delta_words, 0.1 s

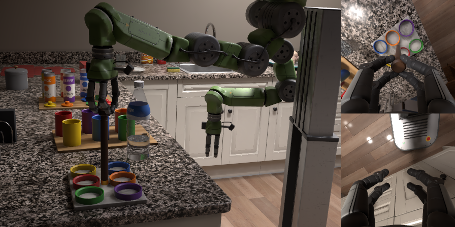R 206 662 1808, 0 100 0, -16 0 -99, 40, tips 18 -28 147, 18 28 146, -18 28 146, -18 -28 146. L -181 319 1191, 0 100 0, -31 0 -95, 10, tips 22 11 144, 18 -15 145, -18 -5 143, -18 8 143. Base. Camera 1471, 1 26 96, 100 -3 0

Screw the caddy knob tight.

R right 0 open 1t500500500i500500500m500500500r500500500 L right 1 up 1 near 2 tipaway 0 open 1t500501500i500499500m500499500r500501500 B500500500
